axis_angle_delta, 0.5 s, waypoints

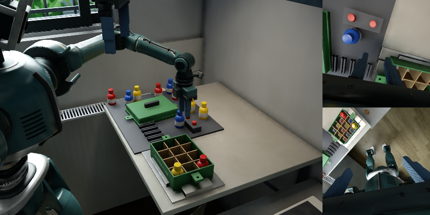R 351 -25 1410, 0 0 -100, 0 -100 0, 110. L 480 401 991, 3 1 -100, 56 -83 1, 36. Base. Camera 529 -637 1597, -12 86 -49, 99 13 -1

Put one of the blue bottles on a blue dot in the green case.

right position: 0.0 0.0 0.0
left position: -2.4 7.3 -1.4; rotation: -0.44 0.90 -0.02 1.8; gripper: 3.5
base: 0.0 0.0 0.0
